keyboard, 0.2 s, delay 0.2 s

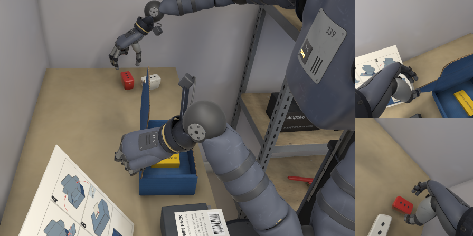R -139 628 1087, 0 100 2, -94 0 -34, 64, tips 15 7 124, 24 86 125, 6 86 125, -10 40 66, -21 39 59. L -39 518 499, -4 92 38, 100 0 10, 22, tips 15 -28 124, 24 -65 125, 6 -66 126, -10 -40 66, -21 -39 60. Base. Camera 723, 5 63 78, 100 -8 0

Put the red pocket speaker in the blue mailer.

R> a2 f10 w2 q1
